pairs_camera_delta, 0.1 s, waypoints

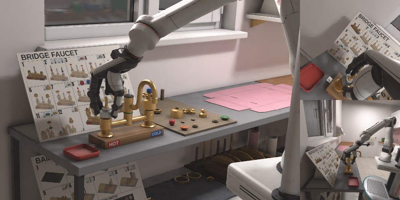R -136 31 1577, -4 97 25, -76 -19 62, 42, tips 21 35 176, 34 98 178, 9 98 178, -14 56 93, -30 55 84. Base. Camera 559, 4 -96 -26

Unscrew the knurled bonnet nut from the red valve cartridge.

position x=-1 y=+0 z=-2 rotation rx=-0.8 ry=+25.8 rz=+7.0 grip=-1 thumb thumb_x=+0 thumb_y=+0 thumb_z=+0 index index_x=+0 index_y=+0 index_z=+0 middle middle_x=+0 middle_y=+0 middle_z=+0 ring ring_x=+0 ring_y=+0 ring_z=-1 little little_x=-1 little_y=+0 little_z=+0 | base forward=+0 left=+0 turn_left=+0.0
